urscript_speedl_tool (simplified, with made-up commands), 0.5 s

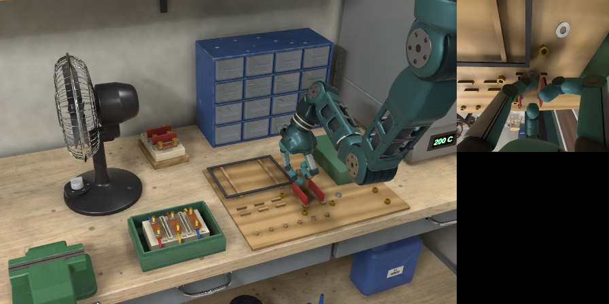R 214 788 1133, 15 98 -15, 98 -16 -7, 10, tips 0 0 152, 17 10 112, -17 10 113. Base. Camera 833, 1 53 85, 100 -2 0

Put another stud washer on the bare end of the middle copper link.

speedl(in_tool([0.003, -0.004, 0.025, 0.00, 0.00, 0.00]), a=5)
rq_move(238)
set_thumb([0.000, 0.000, 0.000])
set_index([0.000, 0.000, 0.000])
set_middle([0.000, 0.000, 0.000])
set_base([0.000, 0.000, 0.000])
